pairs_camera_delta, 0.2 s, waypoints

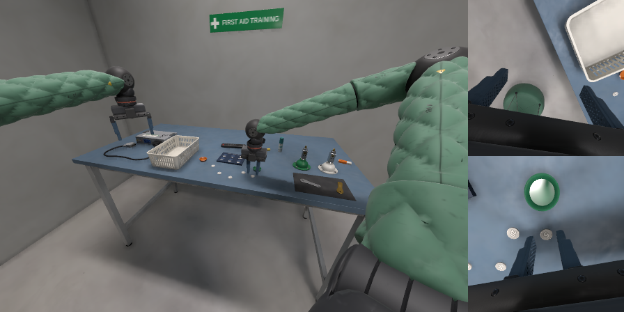R 91 74 755, 0 89 46, 94 15 -29, 32. L -416 -93 665, 0 89 46, 81 -26 52, 110. Camera 441, 0 -89 -46

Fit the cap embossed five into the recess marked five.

R: position x=+0 y=+7 z=+3 | L: position x=+0 y=+0 z=+0 rotation rx=+0.1 ry=+0.0 rz=+0.0
